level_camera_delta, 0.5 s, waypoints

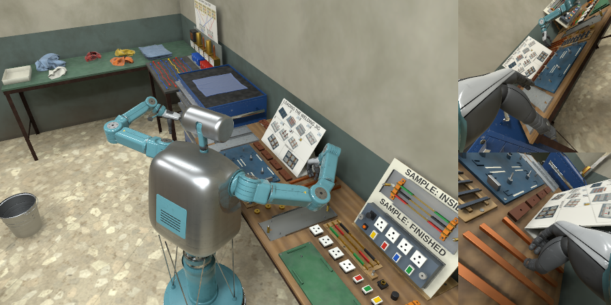R 401 1147 1395, 4 99 -9, -43 10 90, 22, tips 15 28 124, 21 65 125, 4 65 125. L -322 1018 1694, 26 97 -1, -97 26 4, 96, tips 15 12 123, 21 -106 124, 4 -106 125. Base. Camera 1198, -2 57 82, 100 4 0

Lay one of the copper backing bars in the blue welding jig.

R501502497501501500500t500500500i500500500m500500500 L500500500 B500500500
